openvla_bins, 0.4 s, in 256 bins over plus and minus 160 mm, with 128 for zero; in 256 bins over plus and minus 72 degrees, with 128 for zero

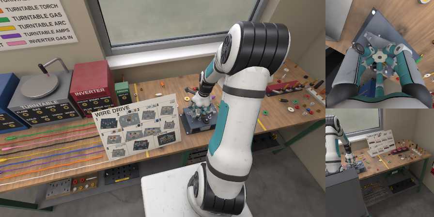R 213 12 914, 0 61 80, 100 -1 0, 31, tips 0 -24 146, 23 -8 146, 14 19 146, -14 18 146, -22 -7 146. Base. Camera 1702, 0 -60 -80

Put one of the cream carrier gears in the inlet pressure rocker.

129 129 129 128 128 128 55 128 117 132 142 124 135 139 140 136 119 140 135 116 124 134 128 128 128
